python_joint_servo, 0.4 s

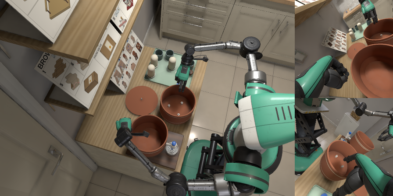R joints 105 83 -105 104 126 -75 -74, 394 -314 181, -1 0 -100, 1 100 0, 96, tips 15 -12 123, 24 104 125, 6 106 125, -10 40 66, -21 39 60. L joints 75 21 -39 64 75 -89 -37, 606 97 271, 0 0 -100, -38 93 0, 0, tips 15 -41 122, 23 -47 124, 5 -46 123, -10 -42 60, -22 -40 54. Torso joints 311. Base. Camera 382 484 1556, 13 -42 -90, -96 -29 0
right.servo_j([1.831, 1.441, -1.834, 1.811, 2.200, -1.300, -1.299])
right.gripper.move(0.096)
right.move_thumb(0.015, -0.012, 0.123)
right.move_index(0.024, 0.104, 0.125)
right.move_middle(0.006, 0.106, 0.125)
right.move_ring(-0.010, 0.040, 0.066)
right.move_little(-0.021, 0.039, 0.060)
left.servo_j([1.315, 0.363, -0.687, 1.117, 1.316, -1.551, -0.642])
left.gripper.move(0.000)
left.move_thumb(0.015, -0.041, 0.122)
left.move_index(0.023, -0.047, 0.124)
left.move_middle(0.005, -0.046, 0.123)
left.move_ring(-0.010, -0.042, 0.060)
left.move_little(-0.022, -0.040, 0.054)
torso.move(0.311)
base.move(0.000, 0.000, 0.000)

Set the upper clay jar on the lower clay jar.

right.servo_j([1.831, 1.442, -1.834, 1.812, 2.200, -1.301, -1.299])
right.gripper.move(0.085)
right.move_thumb(0.015, 0.001, 0.124)
right.move_index(0.024, 0.096, 0.125)
right.move_middle(0.006, 0.097, 0.125)
left.servo_j([1.286, 0.371, -0.688, 1.188, 1.318, -1.554, -0.609])
left.gripper.move(0.001)
left.move_thumb(0.015, -0.043, 0.121)
left.move_index(0.023, -0.050, 0.125)
left.move_middle(0.005, -0.049, 0.124)
left.move_ring(-0.010, -0.042, 0.059)
left.move_little(-0.021, -0.040, 0.054)
